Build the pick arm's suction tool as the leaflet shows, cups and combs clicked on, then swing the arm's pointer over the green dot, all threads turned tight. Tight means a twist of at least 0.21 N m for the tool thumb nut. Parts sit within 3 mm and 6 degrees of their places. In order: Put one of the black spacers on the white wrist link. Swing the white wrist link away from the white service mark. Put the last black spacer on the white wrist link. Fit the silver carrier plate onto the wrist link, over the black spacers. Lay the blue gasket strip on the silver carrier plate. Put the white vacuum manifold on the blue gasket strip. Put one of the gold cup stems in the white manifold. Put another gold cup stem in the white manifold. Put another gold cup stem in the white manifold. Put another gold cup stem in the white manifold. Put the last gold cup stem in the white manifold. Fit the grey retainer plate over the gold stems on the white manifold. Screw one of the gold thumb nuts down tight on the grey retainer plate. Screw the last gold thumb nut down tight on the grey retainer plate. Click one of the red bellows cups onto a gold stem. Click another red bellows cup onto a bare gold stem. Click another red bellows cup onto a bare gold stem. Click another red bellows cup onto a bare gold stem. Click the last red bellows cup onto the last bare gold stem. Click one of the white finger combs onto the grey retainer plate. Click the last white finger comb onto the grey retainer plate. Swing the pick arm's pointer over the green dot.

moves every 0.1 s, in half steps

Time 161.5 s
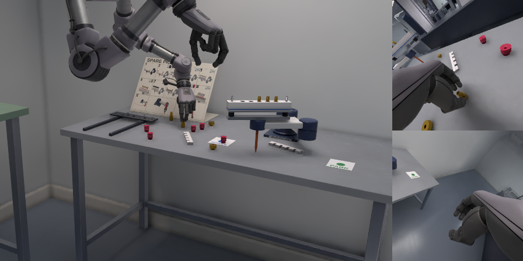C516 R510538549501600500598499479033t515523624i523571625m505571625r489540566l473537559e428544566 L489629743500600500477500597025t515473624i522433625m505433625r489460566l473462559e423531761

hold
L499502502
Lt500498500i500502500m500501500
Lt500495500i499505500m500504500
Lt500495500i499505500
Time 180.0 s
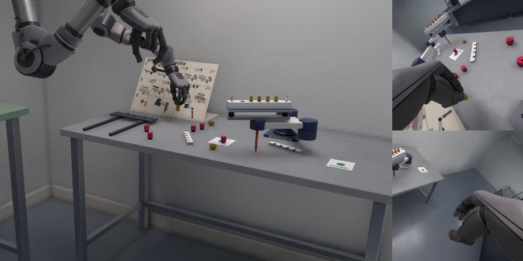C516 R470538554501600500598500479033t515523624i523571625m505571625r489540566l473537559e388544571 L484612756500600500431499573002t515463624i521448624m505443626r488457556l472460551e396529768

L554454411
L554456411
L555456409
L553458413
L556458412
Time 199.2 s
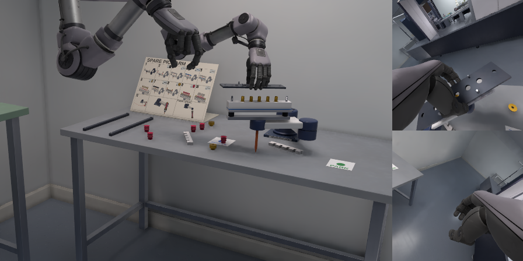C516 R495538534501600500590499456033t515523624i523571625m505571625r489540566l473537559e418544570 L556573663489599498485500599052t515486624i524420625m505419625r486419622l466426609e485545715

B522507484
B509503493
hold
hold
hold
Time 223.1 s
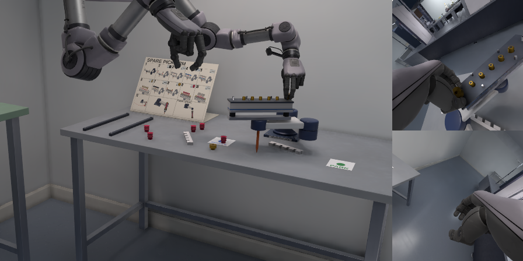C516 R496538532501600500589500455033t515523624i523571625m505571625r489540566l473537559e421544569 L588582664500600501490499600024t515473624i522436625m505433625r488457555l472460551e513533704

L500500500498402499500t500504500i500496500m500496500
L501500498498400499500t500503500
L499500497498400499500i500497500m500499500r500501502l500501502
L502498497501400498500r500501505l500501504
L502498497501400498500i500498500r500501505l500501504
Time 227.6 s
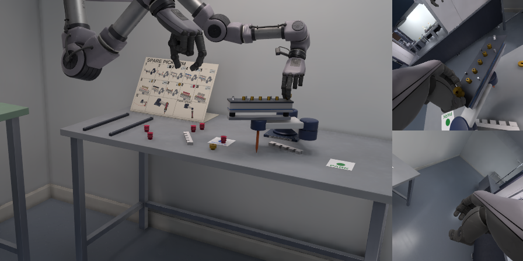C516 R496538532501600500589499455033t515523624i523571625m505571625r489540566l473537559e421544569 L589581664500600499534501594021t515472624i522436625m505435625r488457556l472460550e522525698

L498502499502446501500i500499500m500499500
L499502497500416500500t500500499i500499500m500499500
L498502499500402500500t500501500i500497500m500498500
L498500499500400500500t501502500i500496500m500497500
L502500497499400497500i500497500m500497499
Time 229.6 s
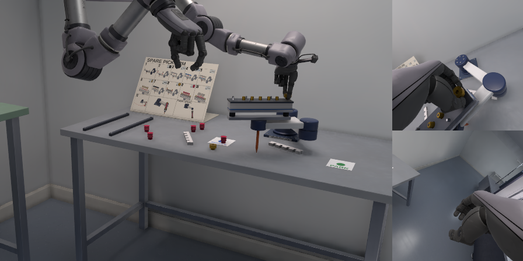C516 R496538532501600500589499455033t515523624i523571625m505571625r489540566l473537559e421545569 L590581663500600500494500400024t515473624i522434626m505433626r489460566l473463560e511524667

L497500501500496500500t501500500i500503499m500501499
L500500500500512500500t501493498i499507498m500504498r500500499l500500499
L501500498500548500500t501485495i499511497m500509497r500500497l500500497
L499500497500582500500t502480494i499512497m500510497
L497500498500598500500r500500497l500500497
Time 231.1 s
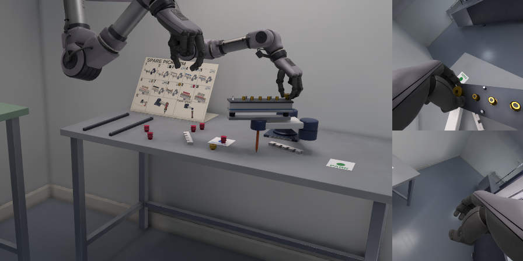C516 R496538532501600500589499455033t515523624i523571625m505571625r489540566l473537559e421544569 L589582663500600501424499565019t515470624i522436625m505435625r488458557l472461551e495544701

L497500501497602501500
L499500502499602502500
L499500502499602502500
L499500502499600502500
L499500502499596502500
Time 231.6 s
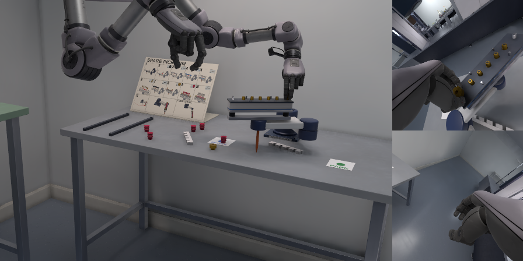C516 R496538532501600500589499455033t515523624i523571625m505571625r489540566l473537559e421545569 L589582664501600500519500598019t514471624i522437625m505435624r488458557l472461551e515531702

L500500500499560502500
L498500499499520502500
hold
hold
L498500499502502501500t501485495i500507498m500507497r500499499l500499500
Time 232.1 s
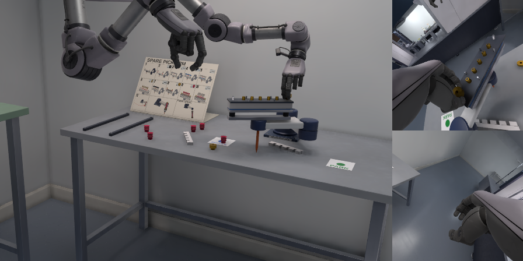C516 R496538532501600500589499455033t515523624i523571625m505571625r489540566l473537559e421544569 L589582664500600499536501593019t514471624i522437625m505435624r488458557l472461551e522524697

Lt500495499i500502500m500502500r500499500
L498500499500492500500t501500500i500499500m500499500r500501500l500501500
L498500499501476498500t501500500r500501501l500501500
L500502500501446498500t501500500i500499500m500499500
L501502498500416500500i500499500m500499500
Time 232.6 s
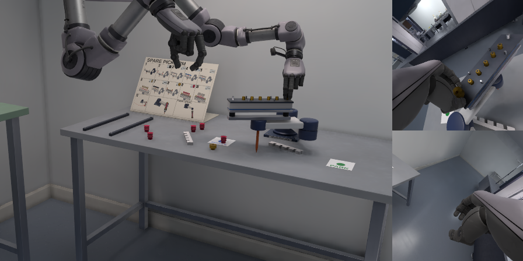C516 R496538532501600500589499455033t515523624i523571625m505571625r489540566l473537559e421544569 L589582664500600501508499600024t514474624i522435625m505433625r488458557l473461551e517529701

L498502499500404500500t500502500i500497500m500497500
L498500499498402499500t500503500i500496500m500496500
L501500498498402499500
L502500497498400499500i500497500m500499500r500501504l500501504
L502500497501398498500r500501505l500501505
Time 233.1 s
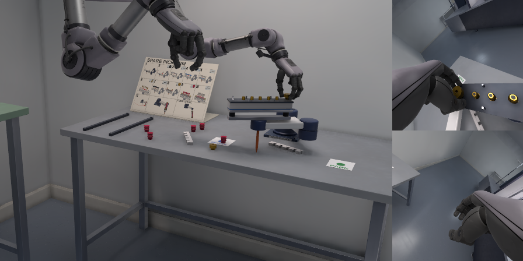C516 R496538532501600500589500455033t515523624i523571625m505571625r489540566l473537559e421544569 L588582663499600499432500573031t514476624i522431625m505429625r488459558l473461552e497543704

L501500498501400498500r500502506l500501506
L503500499501402498500t501500500r500501505l500500504
L503500499503400499500l500500503
L502498497503402499500r500500502
L504498498503400499500
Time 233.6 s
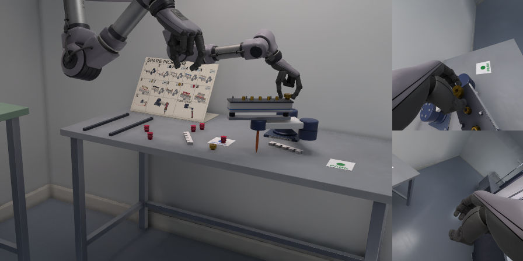C516 R496538532501600500589499455033t515523624i523571625m505571625r489540566l473537559e422545569 L589582663499600498402499480032t515477624i523430625m505430625r489460565l473462559e488545686

L504500498503398499500r500500501
L503500499503400499500
L503498499503402499500
L504498500504402500500t500498500i500502500m500501500
L503498502503398502500t500495500i500505500m500504500
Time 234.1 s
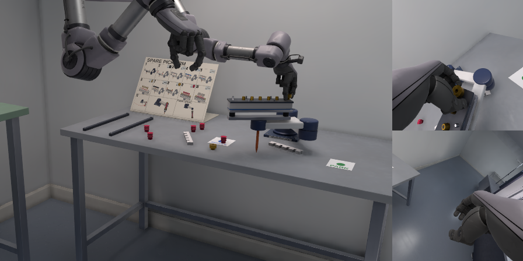C516 R496538532501600500589499455033t515523624i523571625m505571625r489540566l473537559e421545569 L589582663500600499450499414031t515476624i522430625m505430625r489460566l473462559e500535671

L502496501502406501500
L501496503502438501500t500496500i500505500m500504500
L499496502502474501500t500496500i500499500m500499500
Lt500494498i500504499m500503499r500500499
L498500499502512501500t501488497i500506498m500505498r500500497l500500497
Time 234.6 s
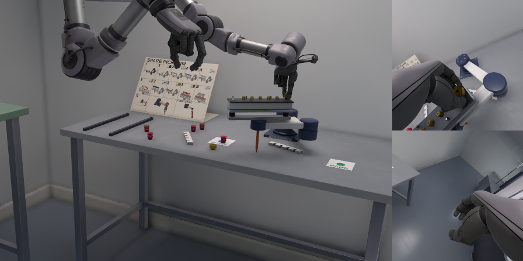C516 R496538532501600500589499455033t515523624i523571625m505571625r489540566l473537559e421544569 L590582663500600500494500400023t515471624i522433626m505433625r489460565l473462559e512523666

L500500500500548500500t500492498m500504499
L498500499500582500500t501490497i499507498m500504498r500500497
L498500499500596500500t501488497i499508498r500500497l500500498
L499500497500600500500t501486496i499509498m500505498l500500498
L498500499500602500500t501485495i499510497m500507498r500500497l500500498
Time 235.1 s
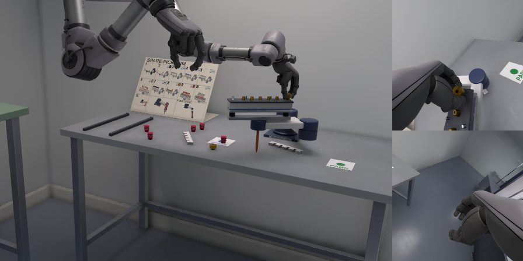C516 R496538532501600500589500455033t515523624i523571625m505571625r489540566l473537559e421544569 L589582663499600500424499435021t515470624i522434626m505434624r489460561l473462555e496539674

L498500499498600499500t501483495i499511497m500508498l500499498
L498500499498602499500t502482494i499512496m500508497r500499497l500499498
L498500499498602499500l500499498
L498500499498602499500r500499498l500499498
L498500499498600499500
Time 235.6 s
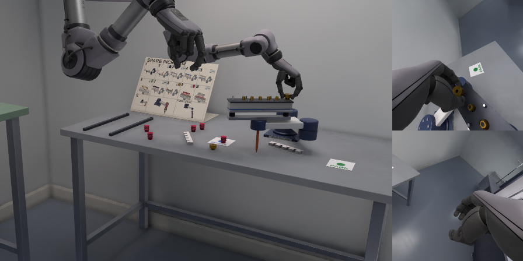C516 R496538532501600500589500455033t515523624i523571625m505571625r489540566l473537559e421544569 L589582663500600501403500524020t515470624i522434625m505434624r488459557l472461551e489546690

L498500499498602499500
L498500499499600502500i499511497r500499499l500499499
L497500501499600502500
L497500501499602502500
L498500499497600501500
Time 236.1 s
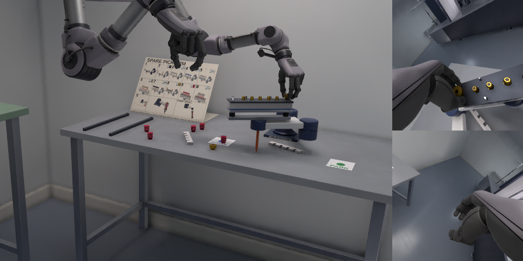C516 R496538532501600500589499455033t515523624i523571625m505571625r489540566l473537559e421544569 L589582664501600501463499593020t515470624i522435625m505435624r488458556l472460550e502541706

L498500499499602502500
L498500499499602502500
L498500499499594502500
L498500499499560502500
hold
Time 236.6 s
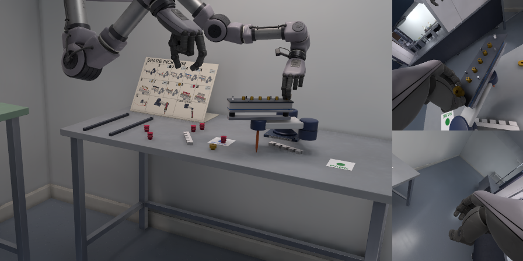C516 R496538532501600500589499455033t515523624i523571625m505571625r489540566l473537559e421545569 L589582664500600500535500594020t515471624i522435625m505435624r488458556l472460550e522525698

L497500498500504500500
hold
L498500499
Lt502485496i499508498m500505499r500499500
Lt501495499i500503500m500502500
Lt500501500i500499500m500500499r500501500
L498500499502492501500m500499500r500501500
L498500499502478501500
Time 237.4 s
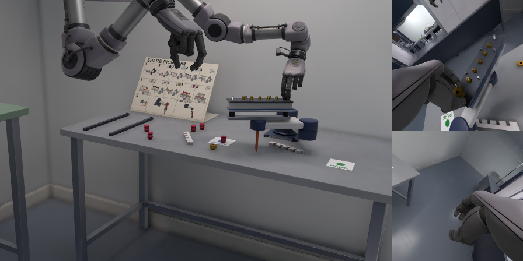C516 R496538532501600500589499455033t515523624i523571625m505571625r489540566l473537559e421544569 L589582664500600500534500594024t515473624i522434625m505434624r488458556l472460550e522524697

L498502499501446498500t500500499i500499500m500499500
L498502499501416498500t500502500i500497500m500497500
L497502498500404500500t501502500
L501500498498400499500m500499500r500500501l500500501
L502500497498398499500i500498500m500499500r500501505l500501504
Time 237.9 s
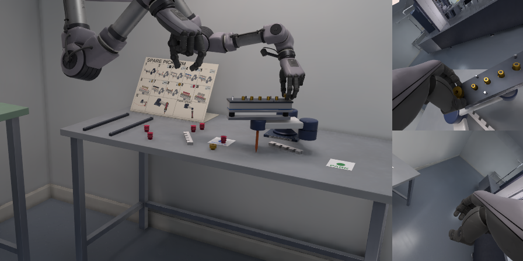C516 R496538532501600500589500455033t515523624i523571625m505571625r489540566l473537559e421544569 L588582664499600501464499593029t515475624i522431625m505431625r488458556l472460551e505539706

L499500497498398499500t500501500r500502506l501502506
L501500498499400497500r500502506l501502506
L503500499501400498500r500500505l500501504
L504500498501402498500m500499501r500500504l500501503
L504500498503402499500
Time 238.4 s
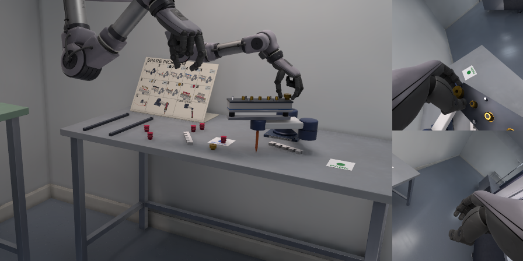C516 R496538532501600500589500455033t515523624i523571625m505571625r489540566l473537559e421544569 L589582663499600499403499525031t515476624i523430625m505430625r489460565l473462558e489546694

L501500498503400499500
L502498497504400498500
L504498498504402498500
L504498500503402499500
L503498502503402499500
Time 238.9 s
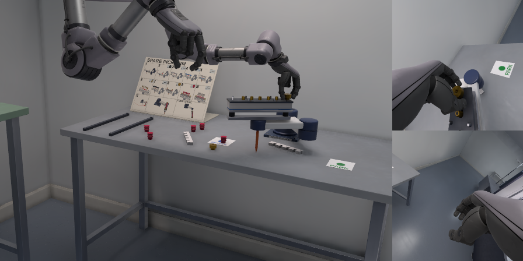C516 R496538532501600500589499455033t515523624i523571625m505571625r489540566l473537559e421545569 L589582663500600499421499438031t515476624i523430625m505430626r489460566l473463559e493541676

L503498499503398499500t500499500i500501500m500502500
L503498499502402501500t500496500i500505500m500506500
L503496502502406501500
L501496503502438501500t500496500i500505500m500501499
L499496502502474501500t500496500i500504500m500499499
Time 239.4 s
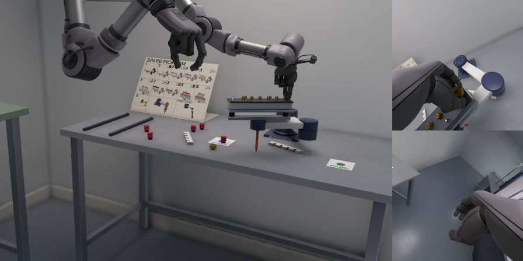C516 R496538532501600500589499455033t515523624i523571625m505571625r489540566l473537559e421545569 L590582663500600499489499401024t515473624i522434625m505433626r489460566l473463559e511524667

L497500501502496501500t500497499i500502499m500504498
L500500500502512501500t501490497i500505498m500508498r500499498l500499498
L501500498500548500500t501483495i499508497m500510497r500500497l500500497
L499500497498582499500t501486496i500506498m500507498r500500497
L497500498500596500500m500508497r500500497l500500498
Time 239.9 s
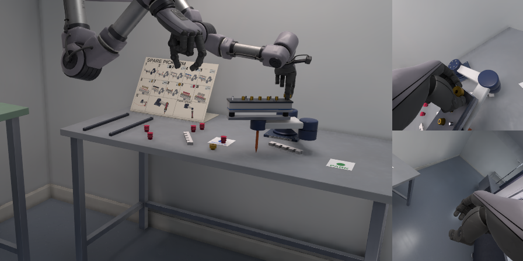C516 R496538532501600500589500455033t515523624i523571625m505571625r489540566l473537559e421544569 L590582663500600499462499407020t516471624i522436625m505435625r489460563l473462556e504532669

L498500499500600500500t501485495i499507498m500509497r500500497l500500498
L498500499500602500500t500483495i499509498m500510497r500500497l500500498
L498500499499602497500t500482494m500510496r500500497l500499498
L497500501499600497500r500499497l500499498
L497500501498602499500l500499498
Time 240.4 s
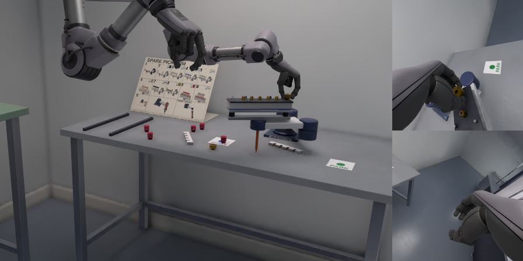C516 R496538532501600500589500455033t515523624i523571625m505571625r489540566l473537559e421544569 L589582663500600500403500476020t515470624i522436625m505435625r488459558l473462553e489544683

L499500502500602500500
L499500502498602499500m500511496r500499498l500499498
L499500502497600501500
L499500502499602502500
L501500503499600502500
